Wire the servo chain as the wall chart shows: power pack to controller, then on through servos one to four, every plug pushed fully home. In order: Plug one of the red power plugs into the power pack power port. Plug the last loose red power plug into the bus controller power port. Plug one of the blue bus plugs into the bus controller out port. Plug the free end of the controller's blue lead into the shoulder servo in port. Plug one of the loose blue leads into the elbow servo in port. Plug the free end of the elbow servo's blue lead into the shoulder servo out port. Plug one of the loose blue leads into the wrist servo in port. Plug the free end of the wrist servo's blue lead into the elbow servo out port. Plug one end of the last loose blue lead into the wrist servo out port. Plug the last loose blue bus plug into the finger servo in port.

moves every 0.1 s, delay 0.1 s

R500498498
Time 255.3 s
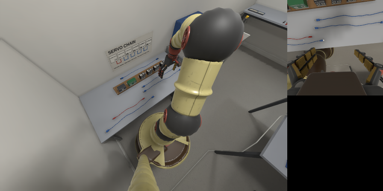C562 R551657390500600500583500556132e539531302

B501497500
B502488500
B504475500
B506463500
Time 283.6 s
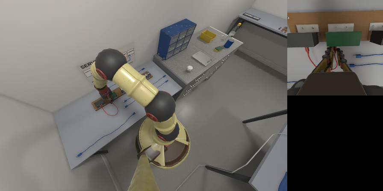C562 R423714350500600500578500562011e476561313

hold
hold
hold
hold
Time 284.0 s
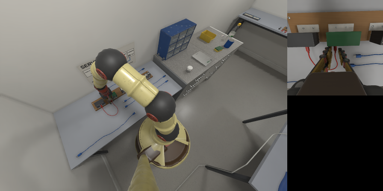C562 R422713350500600500578500562028e476561313

R502498499
R507490493
R512481487500498501500
R518481487500489501500
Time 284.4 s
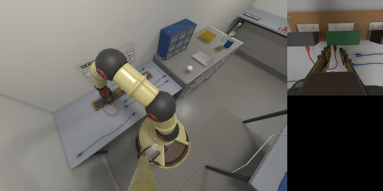C562 R424712349500600500578500562032e477559312

R523487490500479500500
R527495494500469499500
R529499496500463499500
R530501496500460500500
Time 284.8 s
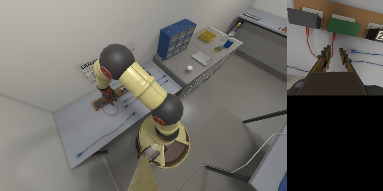C562 R432707345499600500557500582032e484553309

R531500496500460500500
R531500496500460500500
R530500496500459499500
R529501496501460499500
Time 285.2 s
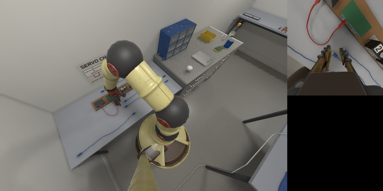C562 R445708343499600500502500600032e490550308

R528501497501462500500
R522500497500471500500
R515499498500481499500
R507499499500491499500
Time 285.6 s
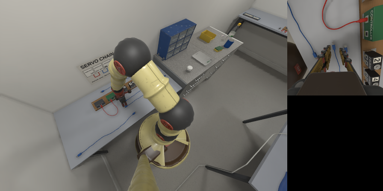C562 R455709342498600500450499587032e495548308

hold
R501498499500500500500
hold
R502498500
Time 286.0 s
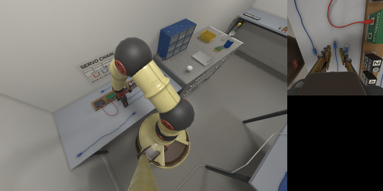C562 R457709342499600500443499582032e496548307

R502501500
R504509502
R506519503500499500500
R507528504
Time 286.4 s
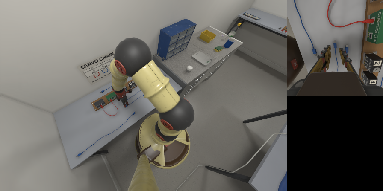C562 R457711342499600500443499582032e495549309

R506532504
R505526502
R502516501
R502507499
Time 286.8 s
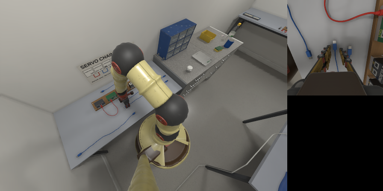C562 R460724344500600500443500582032e489558316

hold
hold
hold
R501498500500500500468
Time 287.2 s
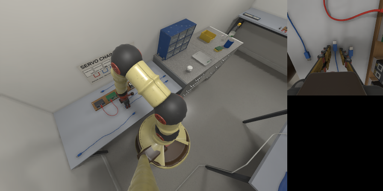C562 R460726344500600500443500582032e489559317

hold
hold
hold
hold
hold
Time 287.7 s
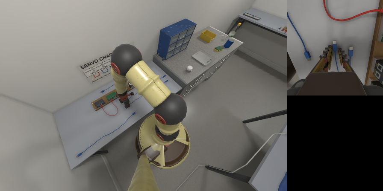C562 R460725344500600500443500582019e489559317

hold
hold
R501497500
R501487500500506500500
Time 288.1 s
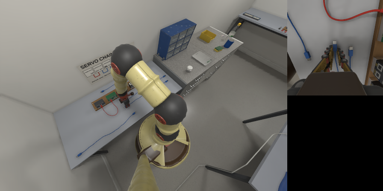C562 R460725344500600500443500582014e489559317

R499476500500514500500
R495468499500525500500
R490467499500535500500
R485473501500539500500
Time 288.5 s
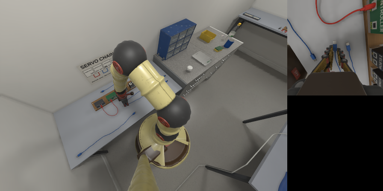C562 R458715344499600501467499594014e492553312

R482482501499540500500
R479488501499541500500
R479491501499541500500
R480494502500541500500
